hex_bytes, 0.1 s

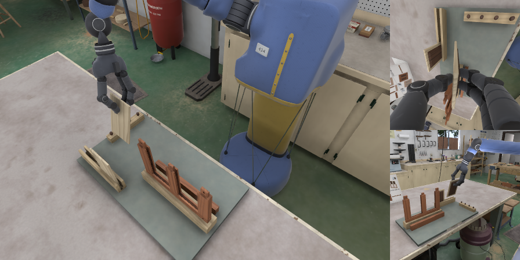R -280 607 620, 8 91 -42, 63 28 72, 7, tips 0 -13 176, 15 16 177, -15 16 177. Base. Camera 890, -2 77 64, 100 3 0

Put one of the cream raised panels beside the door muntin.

6C786B7CA8308037F9FFF800800800800800800800800800800800800
